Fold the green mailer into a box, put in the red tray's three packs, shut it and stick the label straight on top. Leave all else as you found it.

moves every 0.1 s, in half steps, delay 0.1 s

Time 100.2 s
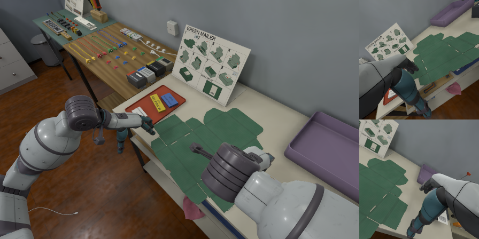C549 R537644314500600500579500561119t521486652i530630654m506630655e590594209 L445662364500600500421500439119t521514652i530370654m506370654e334668315

hold
R500496500e501510501 L500496500
R500488500e502522504 L500488500e501492501
R500476500e500524506 L500478500e503484500
R500466500e497518506 L500468500e503474500
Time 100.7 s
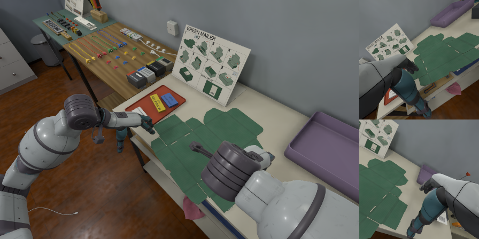C549 R537642314499600500579500561119t521486652i530630654m506630655e590596210 L445660364500600500421500439119t521514652i530370654m506370654e334668316

R499458499e495508506 L500458500e501464501
R500452500501500499500e493500505 L500450500e502458504
R499444501e492496506 L500444500501500499500e502454507
R499450501e492492506 L500450500e500458506
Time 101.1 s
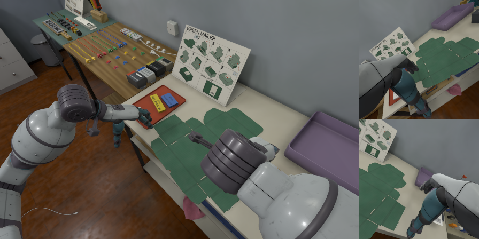C549 R537632314500600501580500561119t521486652i530630654m506630655e589598211 L445650364500600500421500439119t521514652i530370654m506370654e335660316

R499458499e493488505 L500458500e502462504
R500462500e493484502 L500462500e503466503
R501462501e493482502 L500460500e503464503
R500458500e493480502 L500458500e502462504
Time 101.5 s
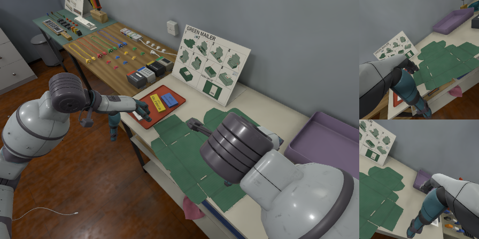C549 R537622314500600501579500561119t521486652i530630654m506630655e587596211 L445641364501600500421501439119t521514652i530370654m506370654e335651317

R500460500e493480502 L500460500e502462504
R500462500e493482502 L500462500e501466501
R500464500e493480502 L500464500e503466500
R500460500e492478500 L500460500e501464501
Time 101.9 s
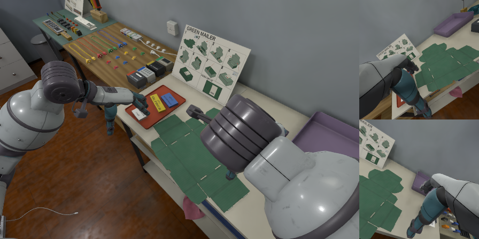C549 R537613314500600501579500561119t521486652i530630654m506630655e586591212 L445632364501600500421501439119t521514652i530370654m506370654e335643318

R500458500e490478502 L500458500e501462501
R499458501e490476502 L500458500e501460501
R500460500e492476500 L500460500e500462500
R500460500e489478500 L500460500e501462501
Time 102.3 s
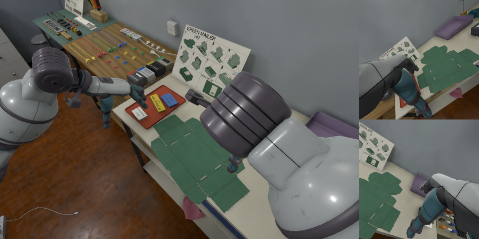C549 R537604314500600500579500561119t521486652i530630654m506630655e584586212 L445623364501600500421501439119t521514652i530370654m506370654e336635318

R500460500e489480500 L500460500e503462500
R500460500e487480499 L500460500e501462499
R500462500e484482499 L500460500e501460499
R500466500e483486498 L500464500e500462497
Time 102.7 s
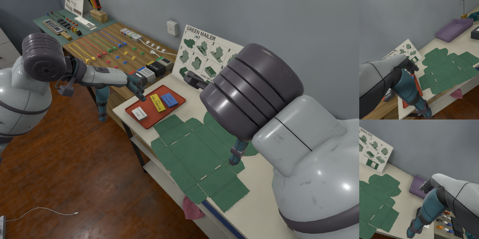C549 R537595314500600500579500561119t521486652i530630654m506630655e581582212 L445614364501600500421501439119t521514652i530370654m506370654e336627318

R500478500e483492495 L500476500e500468492
R500490500e482510499 L500490500499500501500e498480493
R500500500e487524505 L500498500
R501506501499500501500e493522505
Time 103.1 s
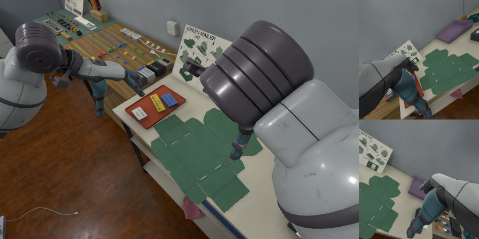C549 R537591314500600500579500561119t521486652i530630654m506630655e578580211 L445609364500600500421500439119t521514652i530370654m506370654e336620317

hold
hold
hold
R499498499
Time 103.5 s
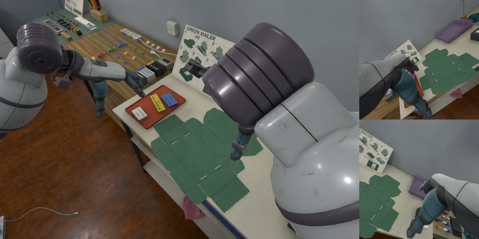C549 R537592314499600500579501561119t521486652i530630654m506630655e577583212 L445610364500600500421500439119t521514652i530370654m506370654e336620317

B500502500
B501505500
B502508500
B502511499
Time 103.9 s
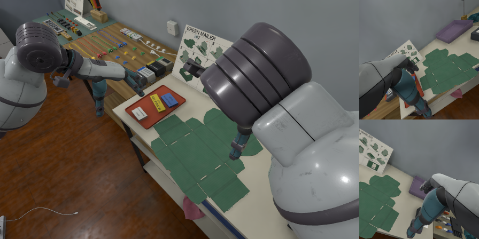C549 R537591315499600500579501561119t521486652i530630654m506630655e576583213 L444609365500600500421500439119t521514652i530370654m506370654e335620318

B503514499
B504517499
B504520499
B505523499
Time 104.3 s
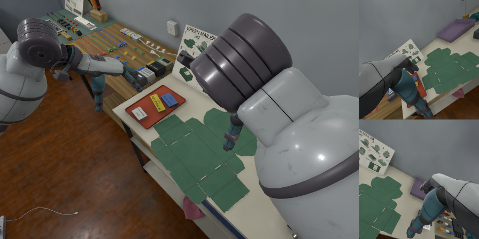C549 R534591321499600500580501561119t521486652i530630654m506630655e574583218 L442609371500600500421500439119t521514652i530370654m506370654e333620323

B505526499
B506528499
B506530498
B507532498
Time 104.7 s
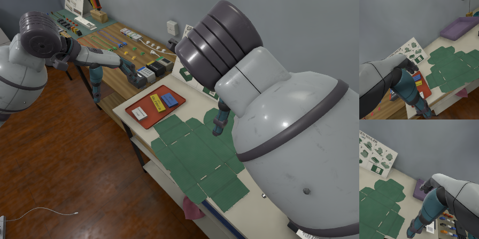C549 R529591331499600500580501560119t521486652i530630654m506630655e569583228 L437610382500600500420500439119t521514652i530370654m506370654e329620334

B507534498
B507535498
B507537498
B508538498
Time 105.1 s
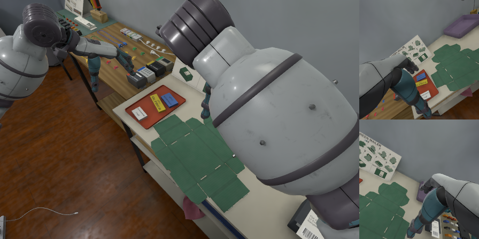C549 R524591344499600500580501560119t521486652i530630654m506630655e563583240 L432610396500600500420500440119t521514652i530370654m506370654e323620348

B508538498
B508538498
B508539498
B508539498
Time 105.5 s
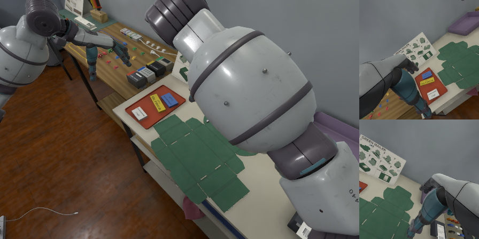C549 R517591359499600500581501559119t521486652i530630654m506630655e555583255 L425610411500600500420500440119t521514652i530370654m506370654e316620364

B508539498
B508538499
B508537499
B507535498
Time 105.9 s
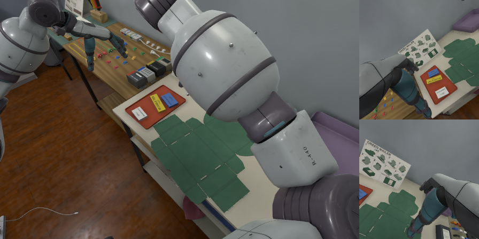C549 R510591375499600500581501559119t521486652i530630654m506630655e548583270 L419610427500600500419500441119t521514652i530370654m506370654e310620380

B507534498
B507533498
B506531498
B506528499
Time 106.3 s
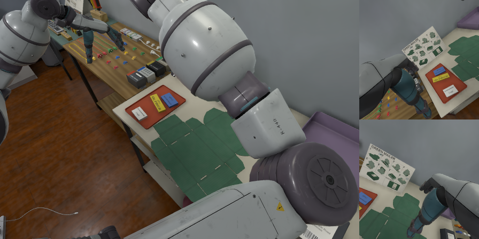C549 R504591387499600500581501558119t521486652i530630654m506630655e542583283 L413609440500600500419500441119t521514652i530370654m506370654e304620395

B506526499
B505524499
B504521499
B503518499
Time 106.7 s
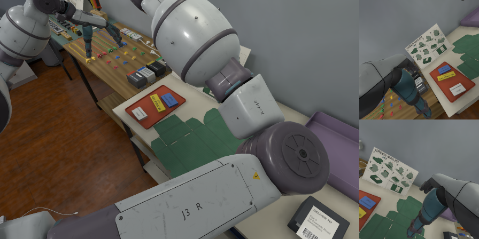C549 R500591398499600500581501558119t521486652i530630654m506630655e537583293 L409610451500600500419500442119t521514652i530370654m506370654e299620406

B503515499
B503512499
B502508500
B501505500
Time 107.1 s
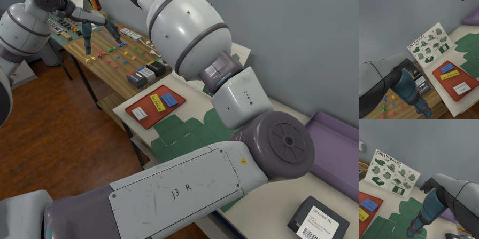C549 R498591403499600500582501558119t521486652i530630654m506630655e534583299 L407610456500600500419500442119t521514652i530370654m506370654e297620413

hold
hold
hold
hold
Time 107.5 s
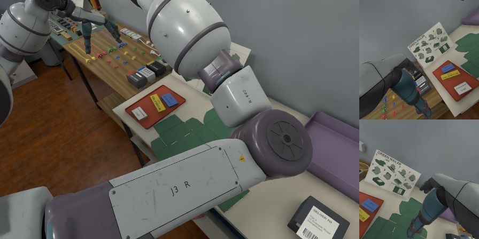C549 R497591404499600500581501558119t521486652i530630654m506630655e533583301 L407609457500600500419500442119t521514652i530370654m506370654e296620414

hold
hold
hold
hold
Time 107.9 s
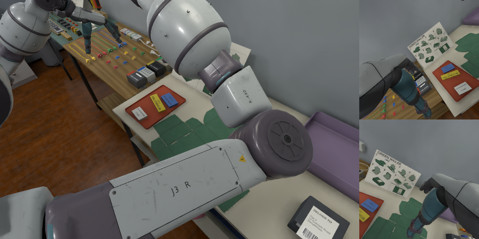C549 R497591404499600500581501558119t521486652i530630654m506630655e533583300 L407609457500600500419500442119t521514652i530370654m506370654e296620414

hold
Lt500504499i500495498m500498499
Lt498513494i500490495m500490495
Lt498521488i500477485m500480487
Lt502524483i500475482m500477484
Lt502519484i500479481m500479483
